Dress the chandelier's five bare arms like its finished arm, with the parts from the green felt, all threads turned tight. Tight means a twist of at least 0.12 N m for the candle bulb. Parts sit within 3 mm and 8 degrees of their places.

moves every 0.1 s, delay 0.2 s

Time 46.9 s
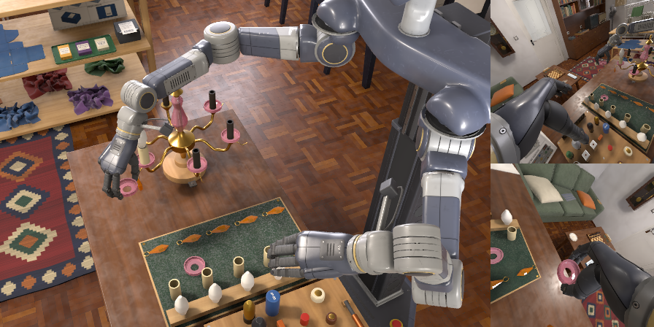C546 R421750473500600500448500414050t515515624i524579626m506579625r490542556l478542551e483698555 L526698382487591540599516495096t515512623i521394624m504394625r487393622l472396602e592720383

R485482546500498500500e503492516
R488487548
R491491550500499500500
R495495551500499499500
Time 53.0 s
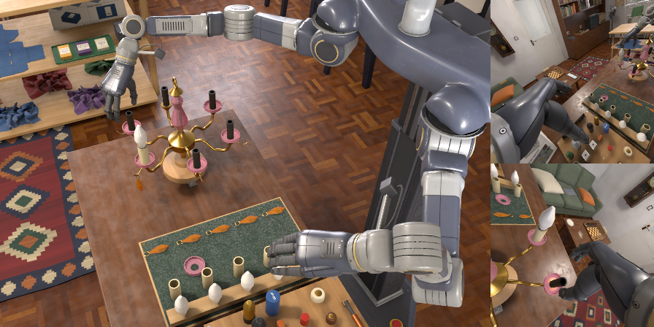C546 R410746539499600500454500411069t515505625i524589626m506589625r490540566l479539559e494701584 L526698383487591540599516495096t515512623i521394624m504394625r487393622l472396602e592720383

R492496449500505501500
R492497449500505501500
R493498448499506500500
R497500448499506500500e489493465
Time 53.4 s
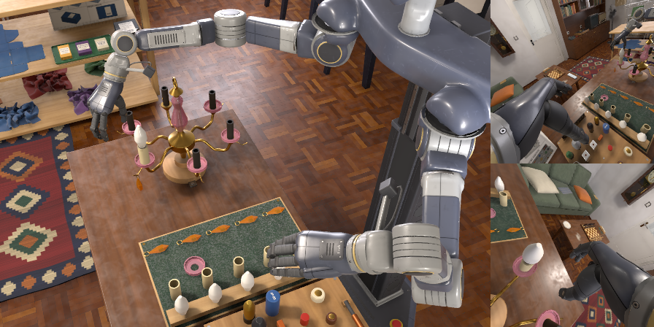C546 R406745517499600500448500414069t515505625i524589626m506589625r490540566l479539559e487698572 L526698382487591540599516495096t515512623i521394624m504394625r487393622l472396602e592720383

R501503448500506501500
R508508450500506501500
R515513452500506501500
R521517456500506500500
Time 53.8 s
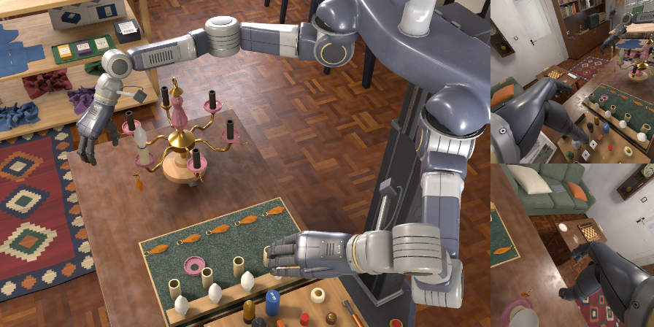C546 R404745493500600500441500420070t515505625i524589626m506589625r490540566l479539559e483696557 L526698382487591540599516495096t515512623i521394624m504394625r487393622l472396602e592720383

R527520460500506500500e499503487
R532523465500506500500e500503492
R535525470499507500500e500504494
R538526475499507500500e500502496
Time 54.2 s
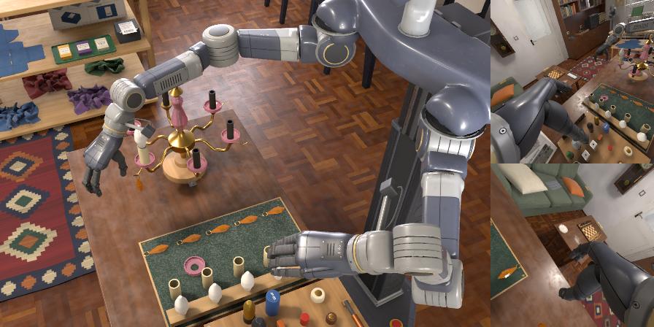C546 R412753473500600501433500425070t515505625i524589626m506589625r490540566l479539559e482698550 L526698382487591540599516495096t515512623i521394624m504394625r487393622l472396602e592720383

R540527478500506500500
R540527481500506500500
R541528482499506500500
R541529483499506500500
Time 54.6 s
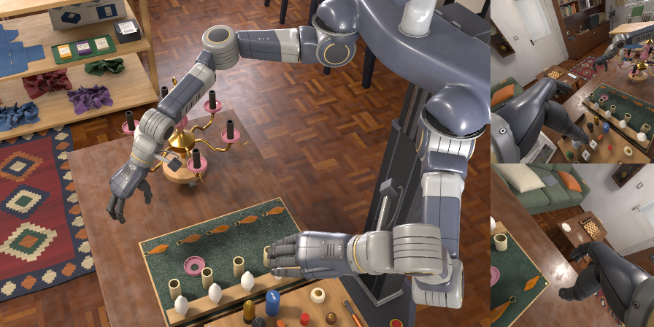C546 R429765461499600500426500432070t515505625i524589626m506589625r490540566l479539559e482699548 L526698382487591540599516495096t515512623i521394624m504394625r487393622l472396602e592720383

R541530483500506499500e502513483
R540531484500506499500e503515480
R539531484500505500500e505519479
R535531486500504500500e506520480
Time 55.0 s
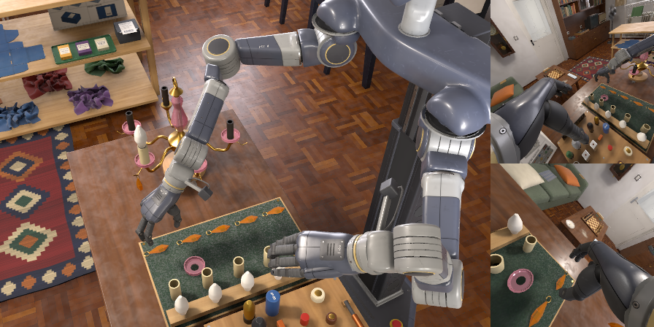C546 R447778453500600500421500439070t515505625i524589626m506589625r490540566l479539559e483704543 L526698382487591540599516495096t515512623i521394624m504394625r487393622l472396602e592720383

R529529488500504500500
R518522493
R509514498
R504507501
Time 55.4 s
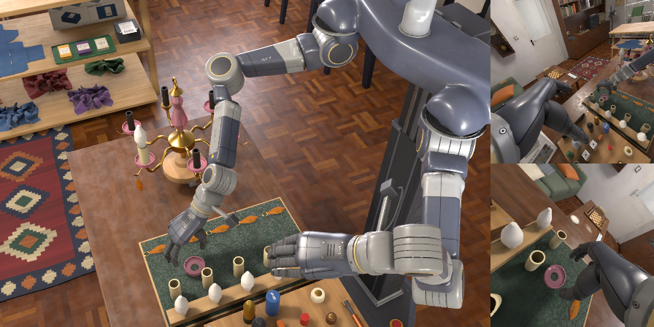C546 R462792446500600500417500445070t515505625i524589626m506589625r490540566l479539559e485712535 L526698382487591540599516495096t515512623i521394624m504394625r487393622l472396602e592720383

hold
hold
hold
hold
